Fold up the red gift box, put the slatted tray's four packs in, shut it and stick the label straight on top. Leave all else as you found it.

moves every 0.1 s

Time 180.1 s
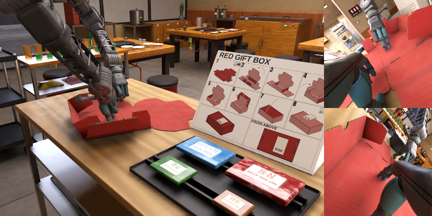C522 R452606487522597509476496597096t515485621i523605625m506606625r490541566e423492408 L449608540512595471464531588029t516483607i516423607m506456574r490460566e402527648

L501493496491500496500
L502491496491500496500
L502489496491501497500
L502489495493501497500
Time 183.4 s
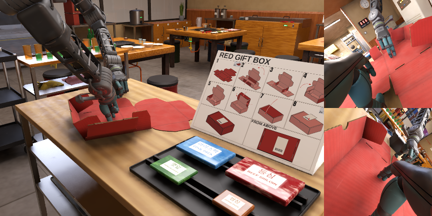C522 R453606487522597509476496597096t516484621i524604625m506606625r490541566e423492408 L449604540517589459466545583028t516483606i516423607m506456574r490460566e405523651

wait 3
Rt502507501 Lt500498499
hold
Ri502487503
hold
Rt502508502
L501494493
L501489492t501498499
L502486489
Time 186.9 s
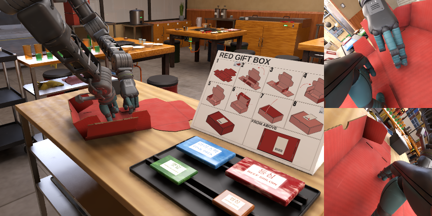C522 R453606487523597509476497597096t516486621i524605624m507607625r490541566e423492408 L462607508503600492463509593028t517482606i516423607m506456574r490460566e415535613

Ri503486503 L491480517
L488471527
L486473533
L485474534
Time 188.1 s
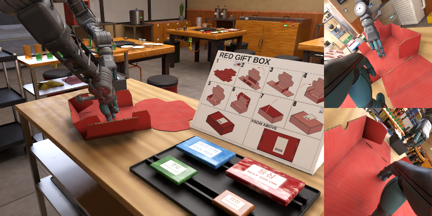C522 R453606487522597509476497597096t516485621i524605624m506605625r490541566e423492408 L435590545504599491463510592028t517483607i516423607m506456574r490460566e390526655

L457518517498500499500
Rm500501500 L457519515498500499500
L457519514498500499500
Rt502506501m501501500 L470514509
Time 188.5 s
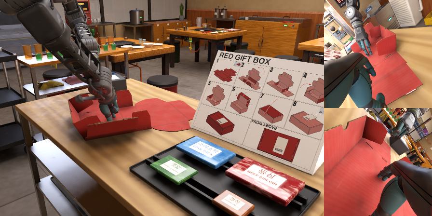C522 R453606487522597509476497597096t516486621i524605624m506606625r490541566e423492408 L417597551505599488463514592028t517483607i516423607m506456574r490460566e375522660

L487506505
Rm501501500
hold
hold
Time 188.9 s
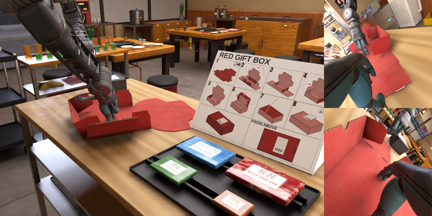C522 R453606487522597509476497597096t515486621i524606624m506606625r490541566e423492408 L414599552506599487463514592028t517483607i516423607m506456574r490460566e373522660

hold
hold
hold
Rt503506501
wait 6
Rm501500500
hold
Rt503506502
hold
hold
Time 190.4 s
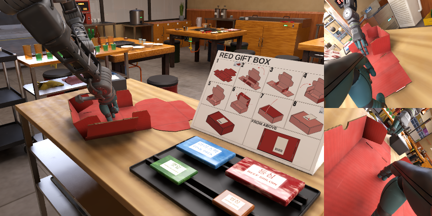C522 R453606487522597509476497597096t516485621i524605624m507607625r490541566e423492408 L414599552506599487463514592028t517483607i516423607m506456574r490460566e373522660

Rt503507502
Rm499500500
hold
hold
hold
Rt503506501
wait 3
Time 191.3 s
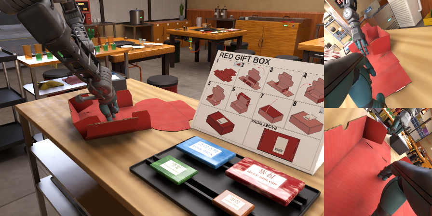C522 R453606487522597509476497597096t516486621i524606624m506607625r490541566e423492408 L414599552506599487463514592028t517483607i516423607m506456574r490460566e373522660

hold
Ri502485504
hold
hold
hold
hold
Rm500499500
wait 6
Rm501499500
hold
hold
Rm500499501
hold
hold
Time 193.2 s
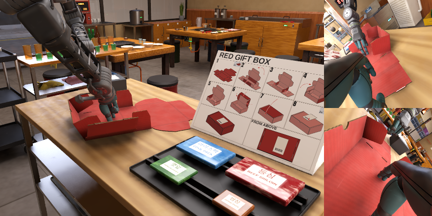C522 R453606487523597509476497597096t516486621i524606624m506606625r490541566e423492408 L414599552506599487463514592028t517483607i516423607m506456574r490460566e373522660

hold
hold
hold
hold
Rm500500501
hold
hold
hold
Ri502486503
hold
hold
Rm500501500
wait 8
Rm500502500
hold
hold
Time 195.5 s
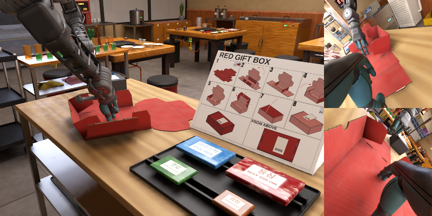C522 R453606487523597509476497597096t516486621i524606624m506607625r490541566e423492408 L414599552506599487463514592028t517483607i516423607m506456574r490460566e373522660

Rm499502500
hold
hold
hold
Rm501499500
hold
hold
Rm500499500
hold
hold
Rm500499500
hold
Rm500499500
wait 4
L497515497500501500500
L496528493
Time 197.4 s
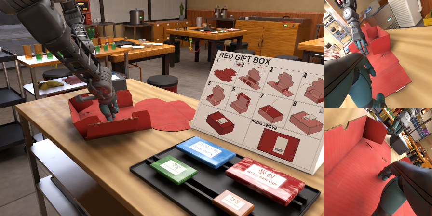C522 R453606487522597509476497597096t516486621i524606624m506606625r490541566e423492408 L414601552506599487463514592028t517483607i516423607m506456574r490460566e373523659

L496530493
L498523497
L501514496499500500500
L503506494
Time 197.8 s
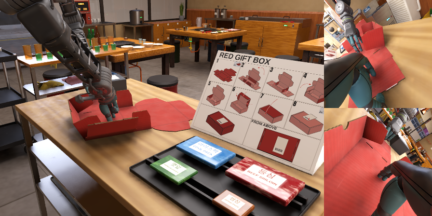C522 R453606487522597509476497597096t516486621i524606624m506606625r490541566e423492408 L413609549505599487464514592028t516483606i516423607m506456574r490460566e374527655

L503506494498500500500
hold
Lt499499500
L500507499499501499500
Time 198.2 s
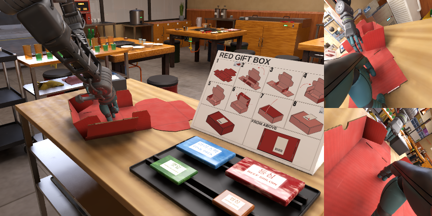C522 R453606487522597509476497597096t516485621i524605624m506606625r490541566e423492408 L414609548505599487464514592030t517484607i516423607m506456574r490460566e374528654

Lt499498500
hold
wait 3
Rt503507502 Lt498497499
hold
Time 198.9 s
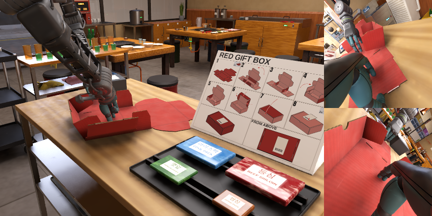C522 R453606487522597509476497597096t516485621i524605624m506606625r490541566e423492408 L414609548505599487464514592029t516484607i516423607m506456574r490460566e375528654

hold
L501506498
Rt503508502i502487503
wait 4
L502504496
L502502495
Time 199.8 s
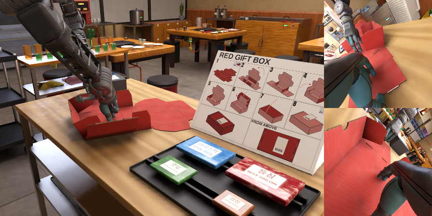C522 R453606487522597509476496597096t516484621i524604624m506606625r490541566e423492408 L414609548505599488464513592029t516484607i516423607m506456574r490460566e374528654

L502501495
Lt498497499
Lt498496499
hold
hold
hold
Lt499495499
hold
hold
Lt499494498
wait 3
Rt502507501
Lt498494498
hold
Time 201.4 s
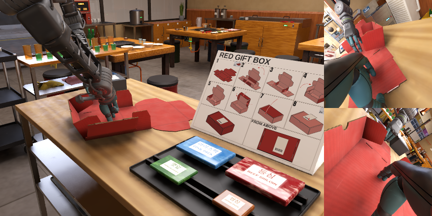C522 R453606487522597509476496597096t516484621i523604624m506606625r490541566e423492408 L414609548505599487464514592028t516483607i516423607m506456574r490460566e375528654

Rt502508502
hold
hold
Rt503509502
hold
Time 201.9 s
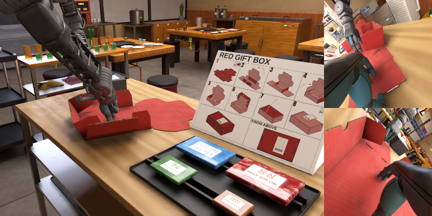C522 R453606487522597510476496597096t515484621i523604625m506606625r490541566e423492408 L414609548505599487464514592028t516483607i516423607m506456574r490460566e374528654

hold
Rt503510502
Rt502510503
L502501496497500499500
L502501497
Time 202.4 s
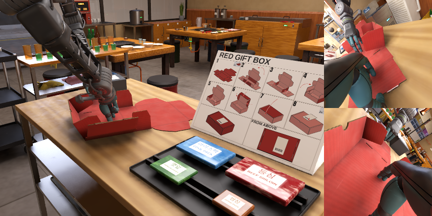C522 R453606487522597509476496597096t515485622i523604624m506606625r490541566e423492408 L414609548505599486464515592028t516483606i516423607m506456574r490460566e374528654

Rt503509502 L502501497497500499500
Rt503508501 L502500496
Rt503507501 L502499496496500498500t498496499
Rt503506501 L502498496493500497500
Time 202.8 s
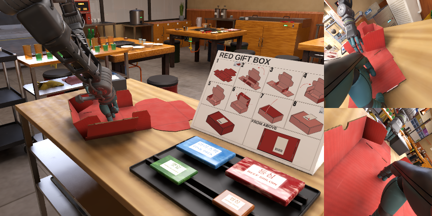C522 R453606487522597509476496597096t515485621i523604624m506606625r490541566e423492408 L414609548507598483464518592028t516482607i516423607m506456574r490460566e374527655

Rt504507501 L502497497491500497500
Rt503506501 L502496497491500497500t499496499
L502495496491500496500
L502494496492501496500
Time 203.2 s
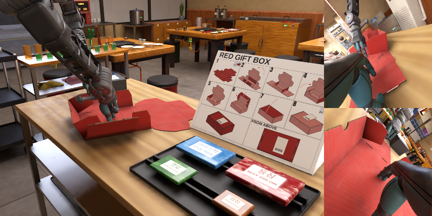C522 R453606487522597509476496597096t515485621i523604624m506606625r490541566e423492408 L414608548510596474465528589029t516483607i516423607m506456574r490460566e373525657

L502493496491501497500
Rt503507502 L502492496490500497500t499495498
L502490496490500496500
L502488495491500496500
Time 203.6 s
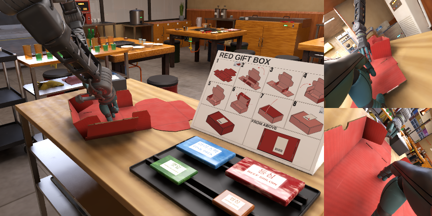C522 R453606487522597509476496597096t515485621i523604625m506606625r490541566e423492408 L414605548514592463466540585029t516484607i516423607m506456574r490460566e373523659

L503491494494500497500t499495497
L503495494
hold
hold
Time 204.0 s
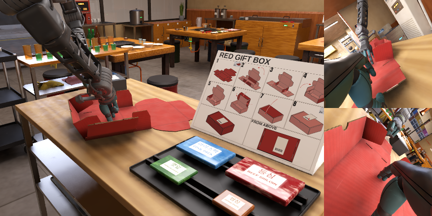C522 R452606487522597510476496597096t515484621i523603625m506606625r490541566e423492408 L414603548516590459467544584028t516482606i516423607m506456574r490460566e373523660

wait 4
Ri503488503
hold
hold
hold
Lt498497499
hold
Lt498498499
hold
hold
hold
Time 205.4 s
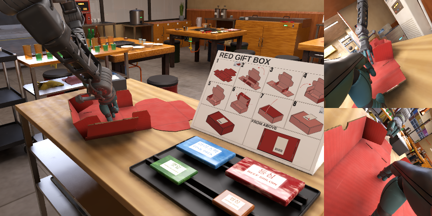C522 R453606487522597510476496597096t516484621i524603625m506606625r490541566e423492408 L414603548516590459467544583029t516483607i516423607m506456574r490460566e373523660

hold
Lt499497499
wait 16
Lt498496499
L503497494
L503492492
L504487490
L505484488
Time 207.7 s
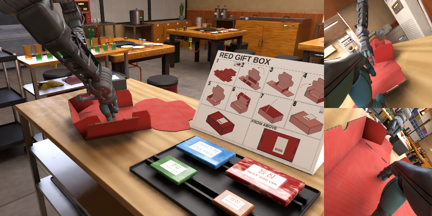C522 R453606487522597510476496597096t516484621i524603625m506606625r490541566e423492408 L414602547516590459467544584029t516484607i516423607m506456574r490460566e372522660

L506484486499501500500
L507486483503501501500
L507489481507500503500t499496499
L507490480509500504500
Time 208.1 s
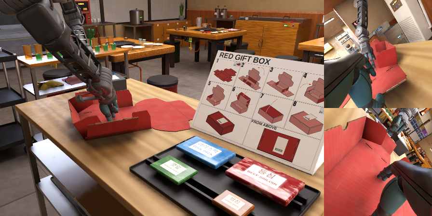C522 R453606487522597510476496597096t516484621i524603625m506606625r490541566e423492408 L415595544514593465466537586028t515483606i516423607m506456574r490460566e372523659

L506494484509500503500
L499504504506500502500t500497499
L491517525
L490533529502500501500t501500500
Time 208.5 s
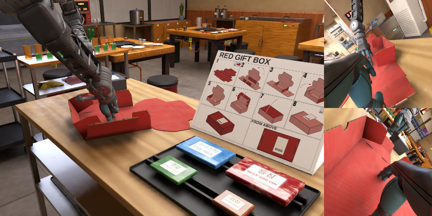C522 R453606487522597509476497597096t515486622i524605625m506606625r490541566e423492408 L416595543510596474465528589025t515480606i516423607m506456574r490460566e372524659

L492540520503500502500t501503501
L497529506503500501500
L501513499
L502503491t500501500
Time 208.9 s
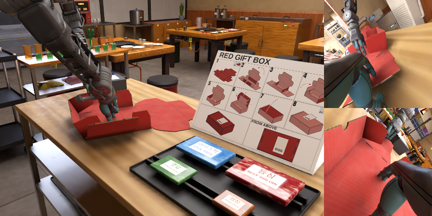C522 R453606487522597509476497597096t515486622i524605624m506606625r490541566e423492408 L413608549509597477465524590027t516482606i516423607m506456574r490460566e372525657

L504497488500500500500
L505482486497500499500t500501500
L505467486494500498500
L505461485493500498500
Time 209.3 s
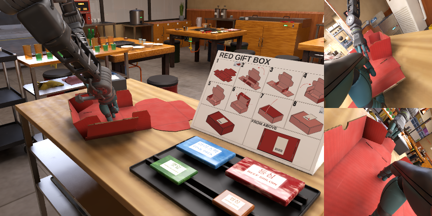C522 R453606487522597509476497597096t515486622i524605624m506606625r490541566e423492408 L416601543511596473465529589028t516483607i516423607m506456574r490460566e373526656

L505462482494501498500
L507464477495501498500
L509467473496500498500
L511472468499500500500
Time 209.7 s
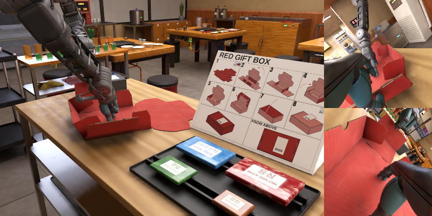C522 R453606487522597509476497597096t515486622i524605624m506606625r490541566e423492408 L420585533513593466466536587029t516483607i516423607m506456574r490460566e375528653

L512476465502500501500
L514481463
L513486463
L513492464
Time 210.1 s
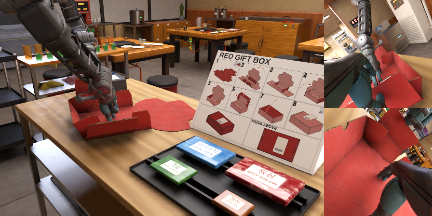C522 R453606487522597509476497597096t515486622i524605624m506606625r490541566e423492408 L425577520512594468466535587029t516483607i516423607m506456574r490460566e381537640

L511496471
Ri502486503 L500499499
L489501528
Rt504505501 L482505544
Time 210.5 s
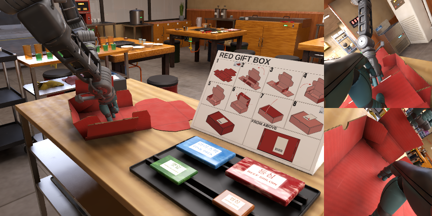C522 R453606487522597508476497597096t515487622i524605624m506606625r490541566e423492408 L427576516513594468466534587028t516483607i516423607m506456574r490460566e382537638

L482508544
L483515542
L484518540501500501500
L488504534503500501500
